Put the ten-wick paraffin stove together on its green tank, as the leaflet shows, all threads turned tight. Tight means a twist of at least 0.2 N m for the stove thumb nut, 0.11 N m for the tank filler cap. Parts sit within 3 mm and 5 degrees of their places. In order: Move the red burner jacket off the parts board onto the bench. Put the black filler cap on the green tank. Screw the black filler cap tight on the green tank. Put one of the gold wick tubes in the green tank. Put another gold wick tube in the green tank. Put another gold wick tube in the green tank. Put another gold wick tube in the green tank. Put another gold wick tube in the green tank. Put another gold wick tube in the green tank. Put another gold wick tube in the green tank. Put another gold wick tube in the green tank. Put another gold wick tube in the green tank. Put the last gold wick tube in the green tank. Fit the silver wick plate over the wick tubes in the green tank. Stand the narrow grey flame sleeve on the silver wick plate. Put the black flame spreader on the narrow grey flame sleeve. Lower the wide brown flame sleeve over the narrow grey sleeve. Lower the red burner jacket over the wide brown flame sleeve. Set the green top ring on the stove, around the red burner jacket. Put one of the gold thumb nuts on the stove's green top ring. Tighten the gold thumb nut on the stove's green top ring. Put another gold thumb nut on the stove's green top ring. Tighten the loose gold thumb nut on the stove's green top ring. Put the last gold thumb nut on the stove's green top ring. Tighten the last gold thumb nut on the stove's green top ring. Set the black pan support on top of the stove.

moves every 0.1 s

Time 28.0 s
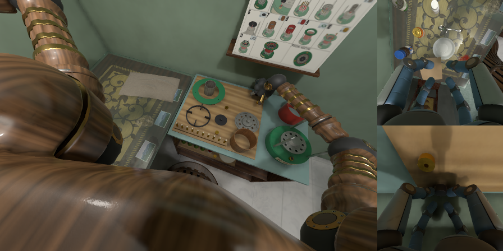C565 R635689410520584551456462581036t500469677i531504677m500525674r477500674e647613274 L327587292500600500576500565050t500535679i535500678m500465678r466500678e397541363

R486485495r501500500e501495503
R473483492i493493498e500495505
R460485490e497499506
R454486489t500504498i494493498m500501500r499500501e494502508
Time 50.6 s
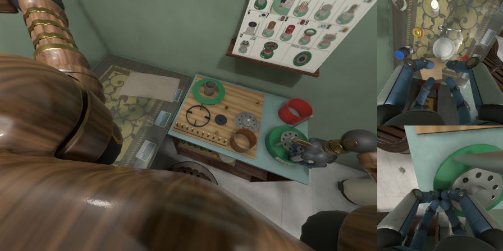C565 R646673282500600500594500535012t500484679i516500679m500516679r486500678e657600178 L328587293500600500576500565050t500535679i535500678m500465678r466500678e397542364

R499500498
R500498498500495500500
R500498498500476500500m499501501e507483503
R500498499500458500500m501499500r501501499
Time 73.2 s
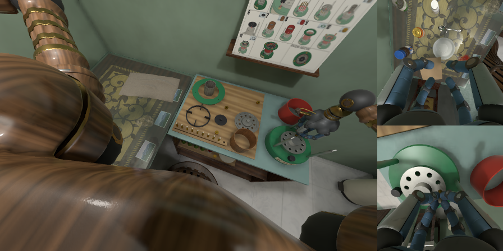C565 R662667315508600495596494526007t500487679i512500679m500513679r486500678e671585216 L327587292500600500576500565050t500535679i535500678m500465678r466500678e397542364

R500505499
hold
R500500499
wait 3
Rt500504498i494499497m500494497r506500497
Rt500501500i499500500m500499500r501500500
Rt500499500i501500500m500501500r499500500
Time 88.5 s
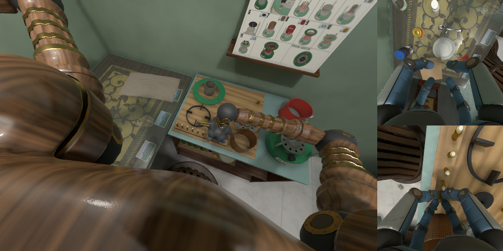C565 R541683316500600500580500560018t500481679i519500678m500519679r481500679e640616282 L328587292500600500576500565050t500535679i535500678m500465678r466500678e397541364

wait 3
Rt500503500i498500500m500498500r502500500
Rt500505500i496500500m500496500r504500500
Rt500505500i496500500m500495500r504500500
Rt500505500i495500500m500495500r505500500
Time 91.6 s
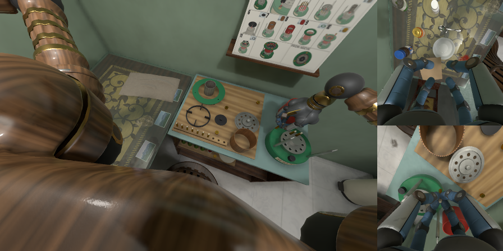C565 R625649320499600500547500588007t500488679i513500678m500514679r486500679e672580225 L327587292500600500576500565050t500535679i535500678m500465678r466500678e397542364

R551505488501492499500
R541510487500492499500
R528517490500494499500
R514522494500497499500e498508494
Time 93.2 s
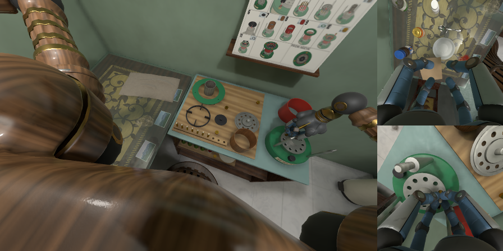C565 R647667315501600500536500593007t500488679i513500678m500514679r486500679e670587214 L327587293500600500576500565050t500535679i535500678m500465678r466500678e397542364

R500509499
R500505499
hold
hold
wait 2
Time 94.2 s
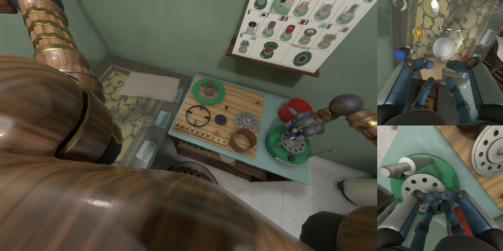C565 R647668315501600500536500593009t500486679i514500679m500515679r485500679e670588214 L327587293500600500576500565050t500535679i535500678m500465678r466500678e397542364

Rt500498499i502500499m500502499r498500499
Rt500497500i503500500m500503500r497500500
Rt500497500i503500500m500503500r497500500
Rt500497500m500502500
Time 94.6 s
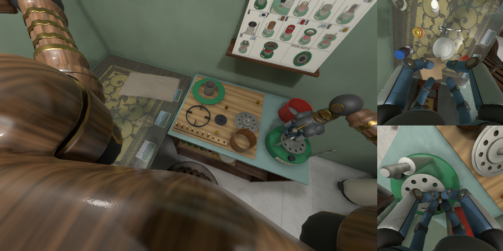C565 R647668315501600500536500593015t500483679i517500678m500518679r482500679e670588214 L327587293500600500576500565050t500535679i535500678m500465678r466500678e397542364

R499493499t500498500e502492503
R498480500500499500500e503487504
R489470505500496500500i501500500e504485510
R475468513500492500500e504485523
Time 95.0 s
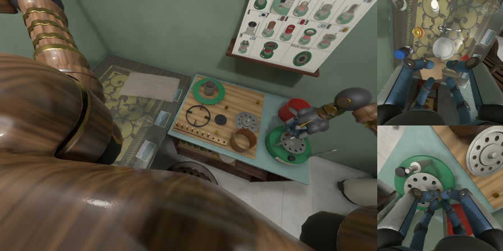C565 R643659317501600500532499595018t500481679i518500678m500519679r481500679e671583216 L327587293500600500576500565050t500535679i535500678m500465678r465500678e397542364

R464470517500489500500e503486532
R459473518500488500500i501500501e502487535
R454482514500488501500e499493537
R451495508499488501500e497502535
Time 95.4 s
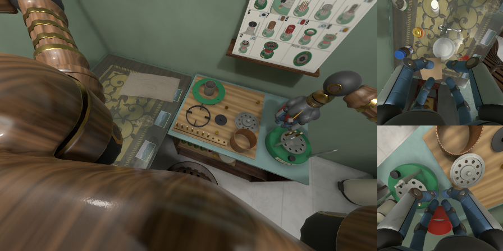C565 R627650323501600500516499599018t500481679i519500679m500519679r481500679e672578229 L327587293500600500576500565050t500535679i535500678m500465678r466500678e397542364

R450506502500489501500e495508531
R450514497500490501500e495511527
R450518495500492501500
R450517496500493501500
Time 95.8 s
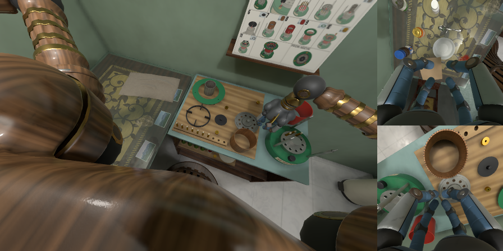C565 R602656323501600500500500600018t500481679i519500679m500519679r481500679e670582243 L327587292500600500576500565050t500535679i535500678m500465678r465500678e397542364

R450515496500494501500
R449514497500495501500e487515536
R449513497501495500500e484514539
R449512497501495500500e481516540
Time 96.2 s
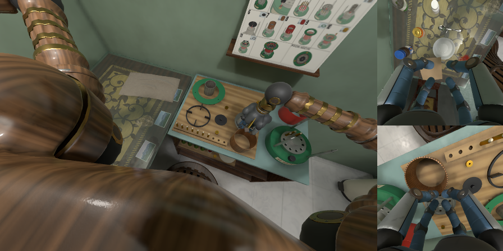C565 R579662323501600501492500600018t500481679i519500679m500519679r481500679e664589259 L327587292500600500576500565050t500535679i535500678m500465678r466500678e397542364

R449512497500496501500e478517540
R449512498500496501500e475516541
R448512498500495501500
R449512498500496501500
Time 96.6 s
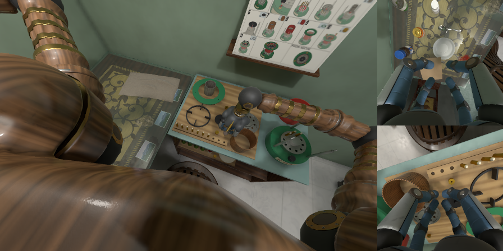C565 R559667322501600500486500599018t500481679i519500679m500519679r481500679e653596277 L327587292500600500576500565050t500535679i535500678m500465678r466500678e397542364

R449512497500496501500
R449512497501495501500e464515537
R456514495501496501500
R469518490
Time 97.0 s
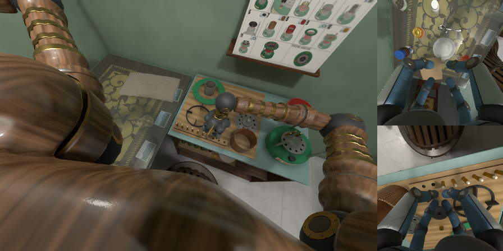C565 R536674321500600500480500598018t500481679i519500679m500519679r481500679e638604293 L328587292500600500576500565050t500535679i535500678m500465678r466500678e398541363

R484521490501499501500
R495522494
R500516498500499500500
R501507499
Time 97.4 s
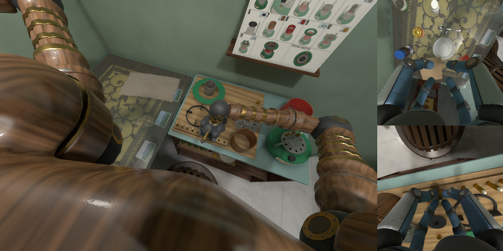C565 R533682319500600500479500598018t500481679i519500679m500519679r481500679e634609294 L328587292500600500576500565050t500535679i534500678m500465678r465500678e397541364

R500501499
hold
hold
hold
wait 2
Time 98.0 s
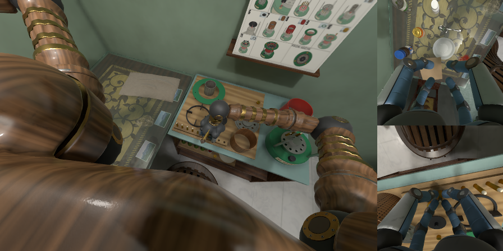C565 R533682319500600500479500598018t500481679i519500679m500519679r481500679e634609293 L328587292500600500576500565050t500535679i535500678m500465678r465500678e397541364

R501499499
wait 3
Rt500505500i494500500m500496500r505500500
hold
Rt500505500i494500499m500495500r505500500
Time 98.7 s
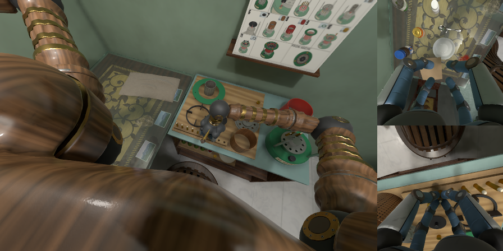C565 R533682319500600500479500598012t500485679i516500680m500517679r484500679e634609293 L328587292500600500576500565050t500535679i535500678m500465678r466500678e397541364

Rt500505500i493500499m500495500r506500500
Rt500501500i497500499m500499500r502500499
Rt500503497i493500496m500494496r507500496
Rt500506495i489500493m500490493r511500493
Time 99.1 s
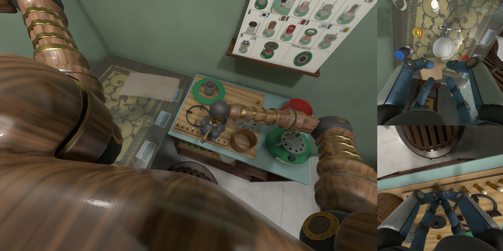C565 R533682319500600500478500598008t500487679i514500679m500515679r486500679e634609293 L328587292500600500576500565050t500535679i535500678m500465678r466500678e397541364

Rt500508495i487500492m501488493r513500492
R502493499i488500493r512500493
R503481499m500490494e504489503
R513472503e511482500
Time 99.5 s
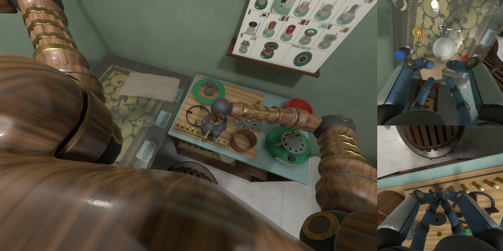C565 R534679319500600500479500598007t500487678i513500679m500514678r487500679e635607294 L328587292500600500576500565050t500535679i535500678m500465678r466500678e397541364

R528470509e522479490
R540472511e529477481
R544473510e531476477
R545475506e530477474
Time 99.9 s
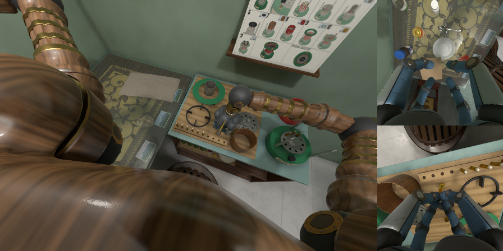C565 R551665324500600500478500598007t500487678i513500679m500514678r487500679e646598286 L328587292500600500576500565050t500535679i535500678m500465678r465500678e397541364

R546477502e529479470
R547479498e529480465
R548480494e528481461
R549482492e527481458
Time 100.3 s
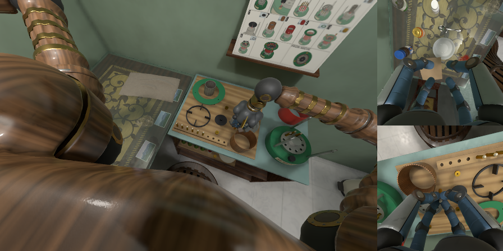C565 R570657323500600501478499598007t500487678i513500679m500514678r487500679e659589270 L328587292500600500576500565050t500535679i535500678m500465678r466500678e397542364

R550484492
R550486492
R550487493
R550488493e514486458
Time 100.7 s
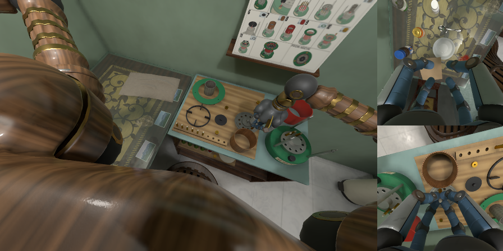C565 R594650320500600500478499598007t500487678i513500679m500514678r487500679e668582250 L327587292500600500576500565050t500535679i535500678m500465678r466500678e397541364

R551490494e512484459
R551492494
R552493495
R552494495
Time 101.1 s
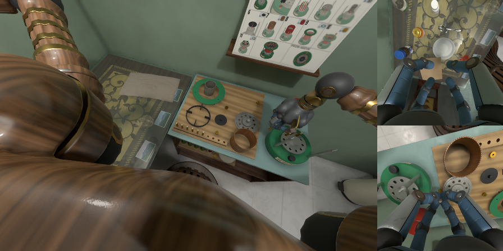C565 R614647318500600500478500598007t500487678i513500679m500514678r487500679e672577232 L327587292500600500576500565050t500535679i535500678m500465678r466500678e397542364

R552495494e503491469
R549500489e502493467
R545508481e499501465
R536517479e498507466
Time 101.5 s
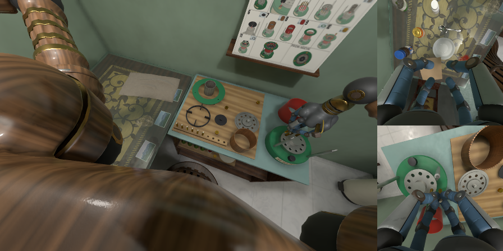C565 R637648312500600500478500598007t500487678i513500679m500514678r487500679e673575216 L327587292500600500576500565050t500535679i535500678m500465678r466500678e397542364

R525524483e497511476
R513527489e497513488
R504525496e498512496
R500518499
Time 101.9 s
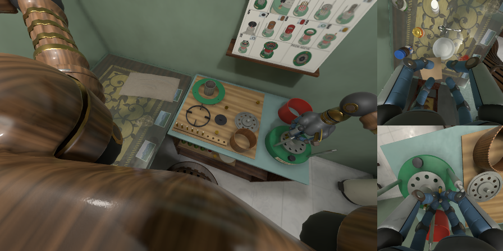C565 R642659309500600500478500598007t500487678i513500679m500514678r487500679e671581209 L327587293500600500576500565050t500535679i535500678m500465678r465500678e397542364

hold
hold
hold
hold
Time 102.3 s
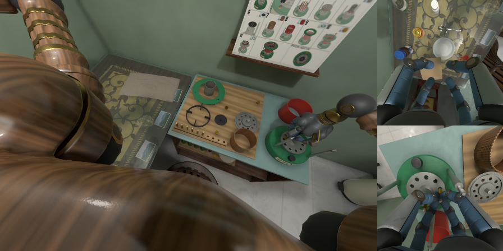C565 R642660309500600500478500598007t500487678i513500679m500514678r487500679e671581209 L327587293500600500576500565050t500535679i535500678m500465678r466500678e397542364

hold
R500500499
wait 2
R500505498501500500500
R500511498502500499500
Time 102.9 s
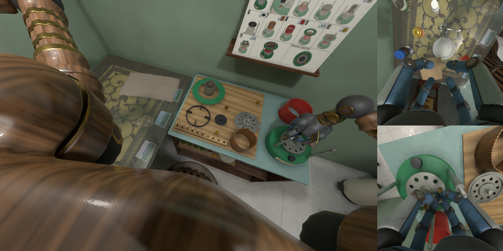C565 R642661309500600501478499598007t500487678i513500679m500514678r487500679e671582208 L327587293500600500576500565050t500535679i535500678m500465678r465500678e397542364

R500512498
R500511498
R500511499
R500509500
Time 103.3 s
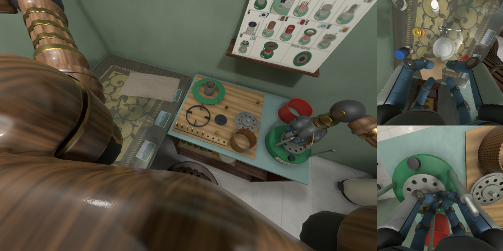C565 R642667309501600502479499598007t500487678i513500679m500514678r487500679e670586208 L327587293500600500576500565050t500535679i535500678m500465678r466500678e397542364

R499505499t500506496i488501493m500491495r512499492
hold
hold
hold
hold
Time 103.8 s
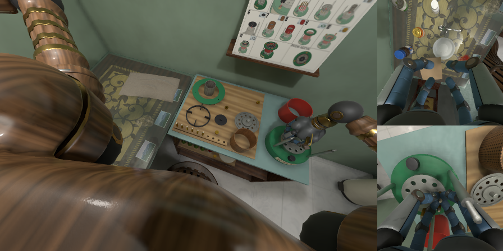C565 R642668308501600502478499598007t500487678i513500679m499514678r487500678e670586208 L327587293500600500576500565050t500535679i535500678m500465678r466500678e397542364

Rt500503499i494500497m500495498r506500497
Rt500500501i499500500m500499500r501500500
Rt500499500i501500500m500501500r499500500
Rt500498499i501500499m500502499r499500499
Rt500498499i502500499m500502499r498500499
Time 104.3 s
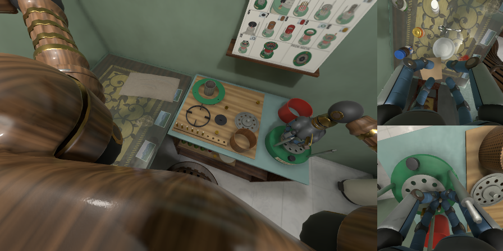C565 R642668308501600502478499598011t500485678i515500679m499516678r485500678e670586208 L327587293500600500576500565050t500535679i535500678m500465678r466500678e397542364

Rt500498500i502500500m500502500r498500500
Rt500499500i502500500r498500500
Rt500499500i503500500
R500493500t500498500r498500500
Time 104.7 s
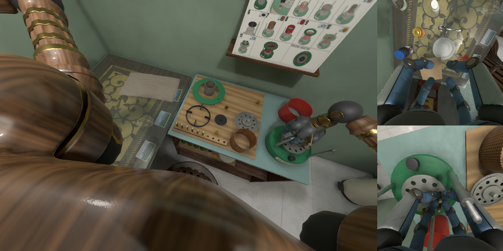C565 R642668308501600502479499598014t500483678i517500678m499517678r483500678e670586208 L327587293500600500576500565050t500535679i535500678m500465678r466500678e397542364

R499480502t500498501m500501501
R491472511r499500501e505485517
R479472526t500499501m501501501e506486536
R468479534e504493548
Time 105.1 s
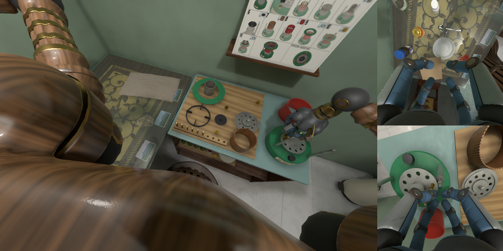C565 R636657317501600502478498598017t500481679i519500679m500518679r481500679e672581215 L327587293500600500576500565050t500535679i534500678m500465678r465500678e397542365

R459487531e500500550
R453496520e497505544
R449505509500500501500e495510537
R447510502e493514534
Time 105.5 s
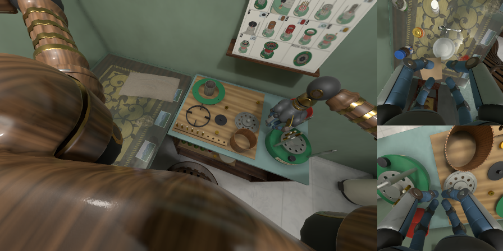C565 R615656324501600501479499598018t500481679i519500679m500519679r481500679e671583234 L327587292500600500576500565050t500535679i535500678m500465678r466500678e397542364

R447511500e491516534
R447512500e489516536
R447512501e486517539
R446511502500500501500e484517541
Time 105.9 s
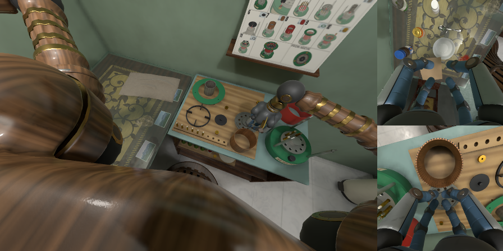C565 R591662325501600501479499598018t500481679i519500679m500519679r481500679e666589250 L327587292500600500576500565050t500535679i535500678m500465678r466500678e397542364

R446509502e481517542
R447508502e478517543
R447508502e475515544
R446508501
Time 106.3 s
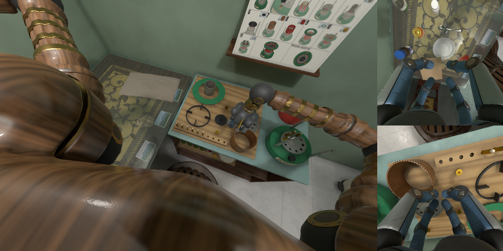C565 R570665327501600501479499598018t500481679i519500679m500519679r481500679e657596270 L327587292500600500576500565050t500535679i535500678m500465678r465500678e397542364

R446508502
R446508502500500501500
R447508502e463514540
R447508502e461511539
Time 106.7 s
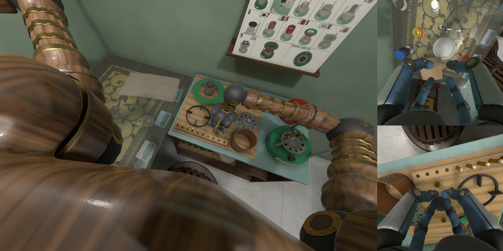C565 R543670328501600500479500598018t500481679i519500679m500519679r481500679e642603288 L328587292500600500576500565050t500535679i535500678m500465678r466500678e397541364

R447508501
R454512493500500501500
R468519481
R483523479
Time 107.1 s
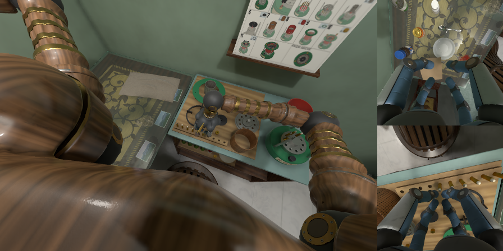C565 R526677324501600500479500598018t500481679i519500679m500519679r481500679e627610299 L328587292500600500576500565050t500535679i535500678m500465678r466500678e398541363

R494523488e497512495
R500517496e500506496
R501507499e501502498
hold
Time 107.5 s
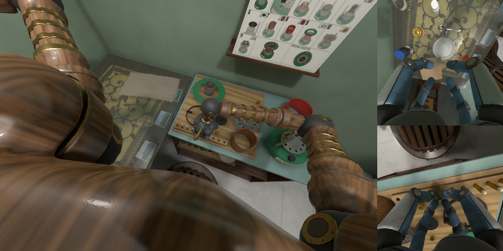C565 R525683322500600500479500598018t500481679i519500679m500519679r481500679e626614298 L328587292500600500576500565050t500535679i535500678m500465678r465500678e397541364

hold
hold
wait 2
Rt500505500i496500501m500494500r505500500
hold
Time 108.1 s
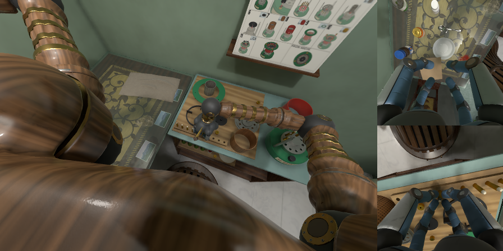C565 R525683322500600500479500598016t500482679i518500679m500518680r482500679e626614298 L328587292500600500576500565050t500535679i535500678m500465678r466500678e397541364

Rt500506500i495500500m500494500r506500500
Rt500506499i493500499m500493499r506500499
Rt500500499i496500499m500498499r501500499
Rt500504497i494500496m500493495r506500496
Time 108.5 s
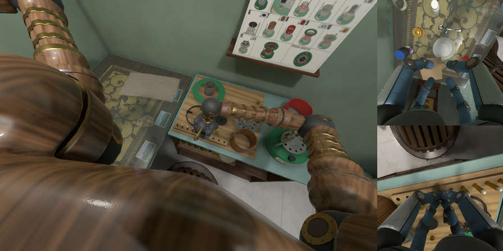C565 R525683322500600500479500598009t500486680i514500680m500514681r486500680e626614298 L328587292500600500576500565050t500535679i535500678m500465678r466500678e397541364

Rt500507496i490500494m500488493r510500494
Rt500509496i489501494m500487493r512500494
R502493499t500507496i492501495m500490494r509500495
R504480498
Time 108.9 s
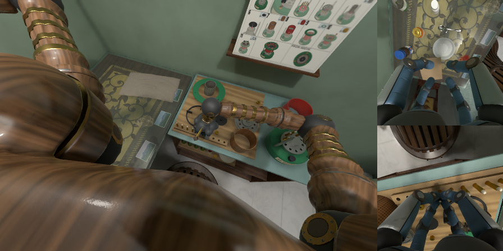C565 R525682322500600500479500598007t500487679i514500679m500513680r487500679e626614298 L328587292500600500576500565050t500535679i535500678m500465678r466500678e397541364

R515471496i491500495
R532470492r509500495
R544472490i490500495m499488494r510500495e538479477
R548473490500498500500t500508496i489501494m499487493r511500494
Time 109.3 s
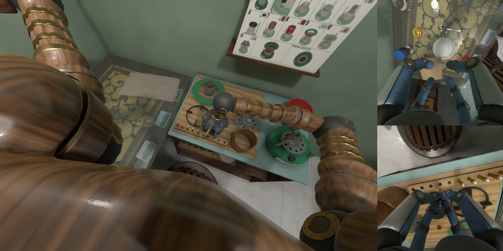C565 R537669320500600501479499598007t500487679i514500679m501513679r487500679e638607291 L328587292500600500576500565050t500535679i535500678m500465678r465500678e398541364

R549475492499495500500i488501493r512500493
R549477495499493500500m499486492
R551479497499490499500
R552482499500487499500m499486493e532472462
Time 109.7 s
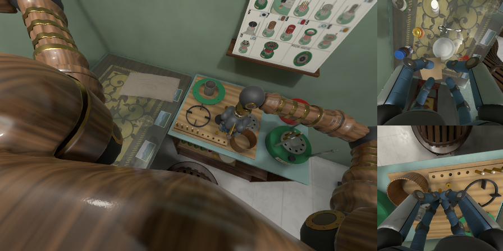C565 R558659318499600501469499595007t500487679i514500679m500513679r487500679e654597275 L328587292500600500576500565050t500535679i535500678m500465678r465500678e397541364

R552484499500486499500e530471460
R553485498499486499500e526474459
R554485498499486500500e522477457
R553486498500485500500e520476456
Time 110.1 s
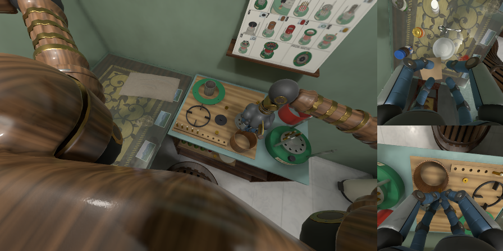C565 R581652318499600500449499586007t500487679i514500679m500513680r487500679e666585256 L327587292500600500576500565050t500535679i535500678m500465678r465500678e397542364

R553488496500484499500
R554488496500484499500
R554489495500484500500
R554489495500484500500
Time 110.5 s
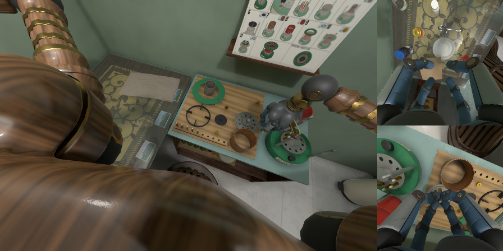C565 R605647316499600500429499571007t500487679i514500679m500513680r487500679e672577236 L327587292500600500576500565050t500535679i535500678m500465678r465500678e397542364

R553489495500484499500e505484465
R553489495500484499500e503484469
R554492495500484499500e502487470
R554496494500486499500e501491471
